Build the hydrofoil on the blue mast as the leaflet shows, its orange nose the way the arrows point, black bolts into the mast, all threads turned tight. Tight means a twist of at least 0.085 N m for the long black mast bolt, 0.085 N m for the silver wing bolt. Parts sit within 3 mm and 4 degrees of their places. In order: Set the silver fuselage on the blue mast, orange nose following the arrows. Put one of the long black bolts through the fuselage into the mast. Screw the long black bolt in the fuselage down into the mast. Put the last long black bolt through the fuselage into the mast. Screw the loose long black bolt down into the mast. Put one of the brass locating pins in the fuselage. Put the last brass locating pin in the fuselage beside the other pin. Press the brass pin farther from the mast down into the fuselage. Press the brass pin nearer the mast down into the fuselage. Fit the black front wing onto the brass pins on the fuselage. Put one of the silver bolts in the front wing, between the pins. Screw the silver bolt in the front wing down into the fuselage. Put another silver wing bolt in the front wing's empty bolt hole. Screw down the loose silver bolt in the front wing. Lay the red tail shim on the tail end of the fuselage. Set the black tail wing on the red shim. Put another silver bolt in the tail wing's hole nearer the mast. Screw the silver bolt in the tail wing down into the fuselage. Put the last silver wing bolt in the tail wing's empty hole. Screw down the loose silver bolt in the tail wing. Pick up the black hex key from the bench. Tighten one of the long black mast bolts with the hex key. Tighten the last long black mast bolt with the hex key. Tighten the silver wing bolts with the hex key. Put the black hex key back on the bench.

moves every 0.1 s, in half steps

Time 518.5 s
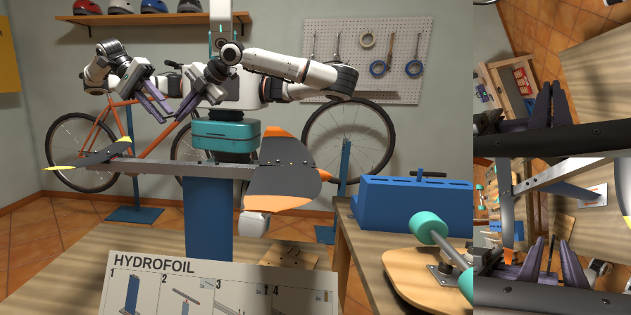C516 R450529458566570472436571528017e365506535 L453532477435571528565571472004e570503451

hold
hold
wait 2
L498500499500500500520
hold
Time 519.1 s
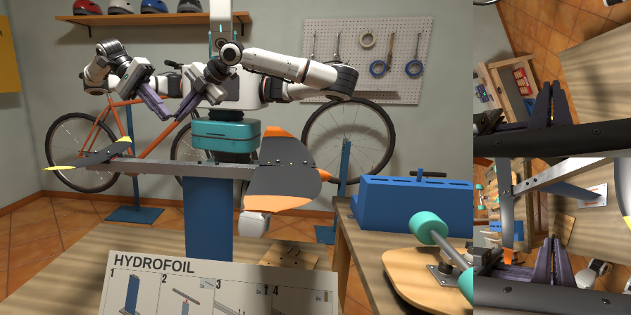C516 R450529458566570472436571528004e365506535 L453532477435571528565570472006e569503451

hold
hold
hold
hold
R508516502496492507500 L504496499
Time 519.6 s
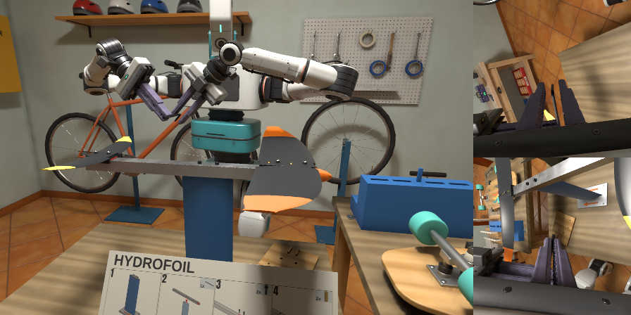C516 R450529458565570472435571527004e365506535 L453532477435571528565570472024e569503451

R521544506488480520500 L512488495
R537576510481468530500 L521478491
R544604514477456539500 L527468487
R548618513476448541500 L538462484
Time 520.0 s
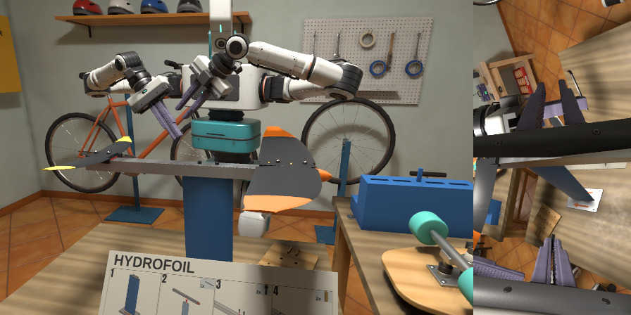C516 R458547460554581478416555497004e369508528 L458527475435571528565571472024e573502452

R545620510479446540500 L548458478499498498500
R537622508482448536500e544518448 L565464462499490489500
R526642509483448537500 L576458436497478487500
R523664508479450538500 L586456414494468484500
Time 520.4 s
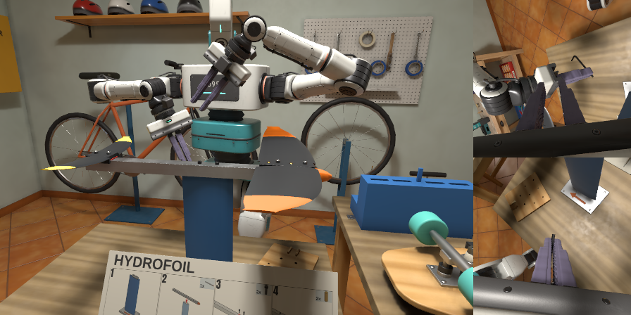C516 R466574462539591486415530457004e378513517 L474521465441578521575563479024e581499457

R521628500486452529500 L601510420498466470500e544486529
R516624496493454525500 L602522418497462468500e538486527
R514624496495456524500 L602520416492460469500e532488526
R518624497497458524500 L602516418490460470500
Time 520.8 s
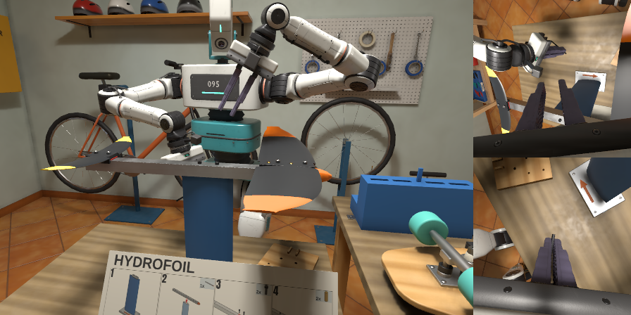C516 R470602461524597493431512429004e390522508 L495524448457590503590544500024e589497463

R519624497497458524500 L604512419489460472500
R519620499499460525500 L604512419489458474500
R519616499500462523500 L604512417486458477500
R519602499500464521500 L601512420483460479500
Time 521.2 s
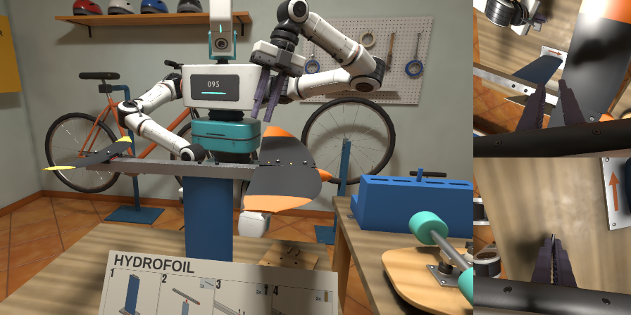C516 R474628461508600499454502411004e408533502 L518527430475595484593529525024e595498467

R517582499501472517500 L598512424483460481500e521500520
R511558497501480511500 L585510432484464483500
R506534500500488506500 L567508446485472487500
R502516501 L546506461488480492500
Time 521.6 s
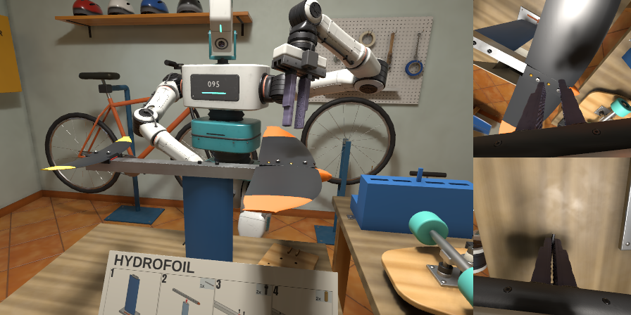C516 R477639461500600500467500406004e421540501 L535529417491595469587523544024e599499471

L529502477493488496500
R500502500500500500500 L513500489497494497500
hold
L500500500
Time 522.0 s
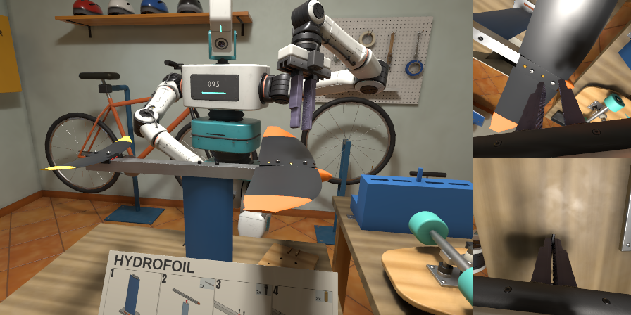C516 R477639461500600500467500406004e421540501 L538529415493594467585523547024e600499472

L500500500
hold
R500506500
R500520500
R500528500
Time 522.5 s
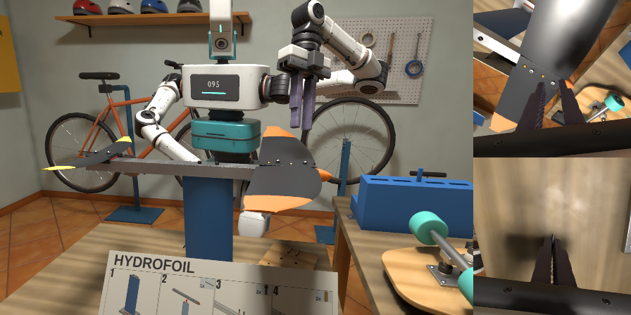C516 R477642461500600500467500406004e422541501 L538529415493594467585523547024e600499472

R501526498
R500520500
R500514500
hold
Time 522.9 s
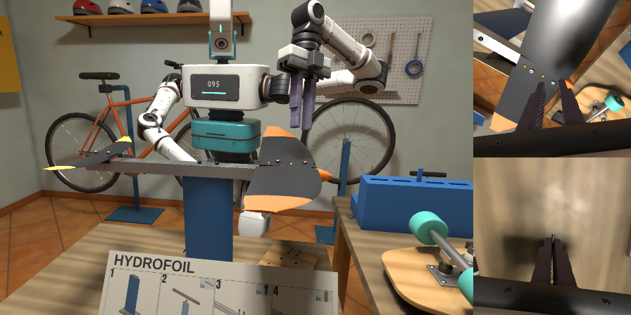C516 R477645461500600500467500406004e424544502 L537529415493594467585523547024e600499472

hold
hold
R500500500
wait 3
R500500500500500500518 L500500500
hold
hold
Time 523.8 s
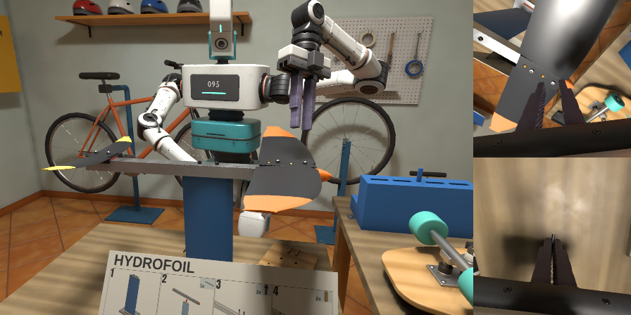C516 R477645461500600500467500406004e424543502 L538529415493594467585523547024e600499472

hold
hold
hold
R501498498
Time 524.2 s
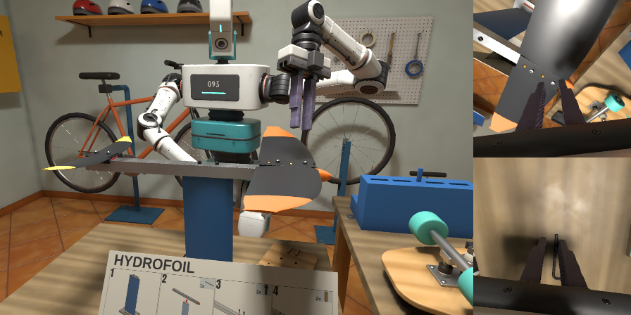C516 R477645461500600500467500406022e424543502 L538529415493594467585523547024e600499472

R501488498
R500474500500500500540
R497460503500500500540
R491450516500498500540
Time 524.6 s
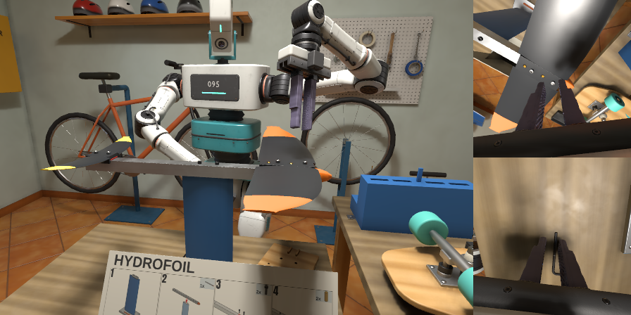C516 R477640461500600500467500406022e421540501 L538529415493594467585523547024e600499472

R479444544501494498540
R470440569501492498527
R467438582500490500500
R469442583501490502500
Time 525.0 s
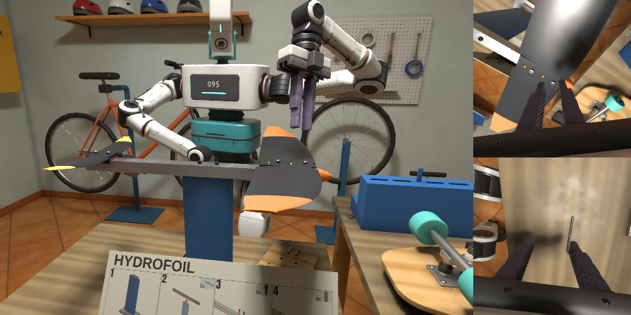C516 R471627474501600499472499404062e406531502 L537529415493594467585523547024e600499472

R474454570503492503500
R481466553504494501500
R486480534502496501500
R493490517
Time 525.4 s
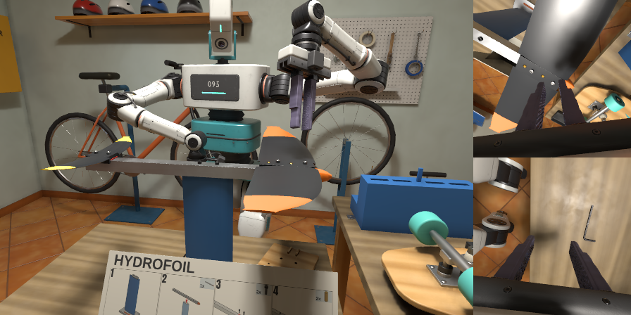C516 R467619486501600499477499403064e398526504 L538529415493594467585523547024e600499472

hold
hold
R500500500
hold
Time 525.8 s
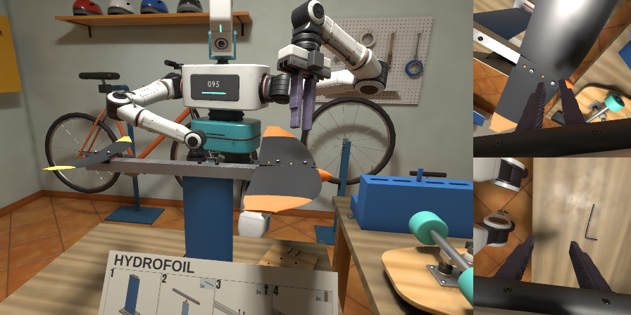C516 R466619486500600500477500403064e398526504 L538529415493594467585523547024e600499472

L499498510498500501540
L500494537496502507500
L500488566495502511500
L501480587495502511500
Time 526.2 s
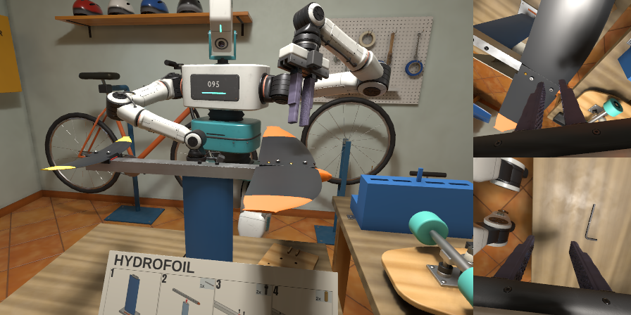C516 R466619486500600500477500403064e398526504 L538527425488592463584529545037e604501476

L500472589
L504466574503500497500
R500500500 L507466550507498490500
L506474529507498490500
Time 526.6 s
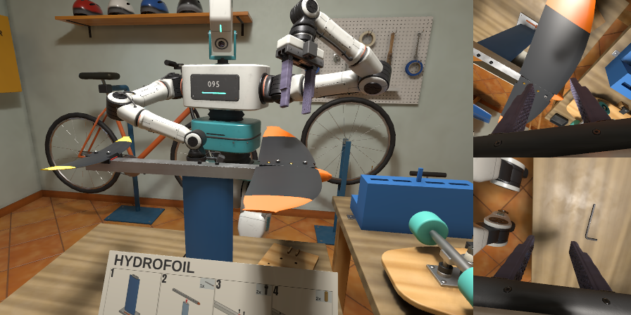C516 R466619486500600500477500403064e398526504 L538520438491593464585526546064e606500478

L504486514507498491500
L503494505
hold
hold
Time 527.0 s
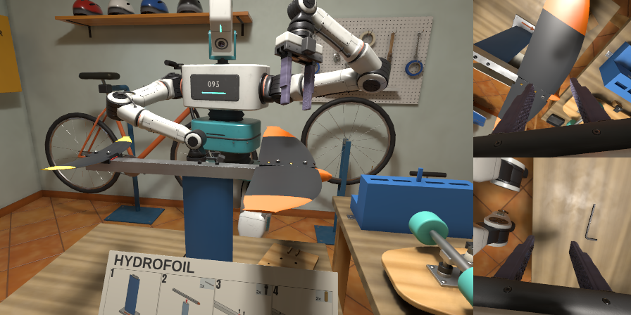C516 R466619486500600500477500403064e398526504 L539519440494594466585522547064e604498476

hold
hold
hold
hold
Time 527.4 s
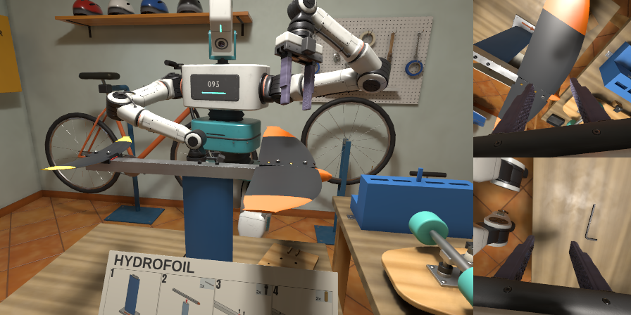C516 R466619486500600500477500403064e398526504 L539519440494594466585522547064e604498476

hold
hold
hold
hold
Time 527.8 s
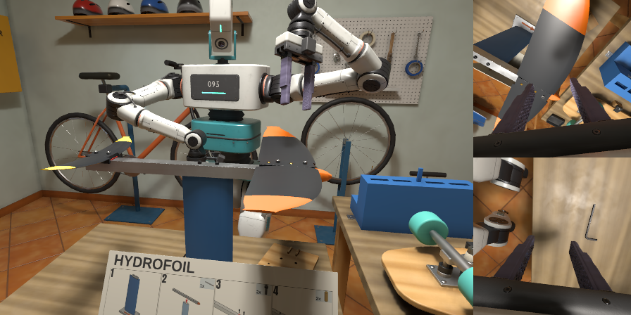C516 R466619486500600500477500403064e398526504 L539519440494594466585522547064e604498476

done
